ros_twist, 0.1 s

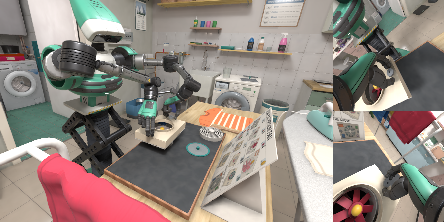R 455 -93 133, 0 -1 -100, 42 -91 1, 35, tips 15 22 124, 24 72 125, 7 72 126, -10 39 65, -21 39 59. L 455 104 134, -1 0 -100, 100 -2 -1, 35, tips 15 -22 125, 23 -72 125, 6 -72 125, -10 -40 66, -22 -40 59. Base. Camera 813 -636 498, -43 82 -38, 87 48 5

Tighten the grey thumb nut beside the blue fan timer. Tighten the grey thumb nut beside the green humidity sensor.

right_twist: {linear: {x: 0.002, y: 0.001, z: 0.035}, angular: {x: 0.04, y: 0.04, z: 2.09}}
right_gripper: {position: 0.035}
right_thumb: {thumb_x: 0.000, thumb_y: 0.000, thumb_z: 0.000}
right_index: {index_x: 0.000, index_y: 0.000, index_z: 0.000}
right_middle: {middle_x: 0.000, middle_y: 0.000, middle_z: 0.000}
right_ring: {ring_x: 0.000, ring_y: 0.000, ring_z: 0.000}
right_little: {little_x: 0.000, little_y: 0.000, little_z: 0.000}
left_twist: {linear: {x: -0.004, y: 0.004, z: 0.032}, angular: {x: 0.01, y: -0.04, z: 2.13}}
left_gripper: {position: 0.035}
left_thumb: {thumb_x: 0.000, thumb_y: 0.000, thumb_z: 0.000}
left_index: {index_x: 0.000, index_y: 0.000, index_z: 0.000}
left_middle: {middle_x: 0.000, middle_y: 0.000, middle_z: 0.000}
left_ring: {ring_x: 0.000, ring_y: 0.000, ring_z: 0.000}
left_little: {little_x: -0.002, little_y: 0.009, little_z: 0.005}
cmd_vel: {linear: {x: 0.000, y: 0.000}, angular: {z: 0.00}}
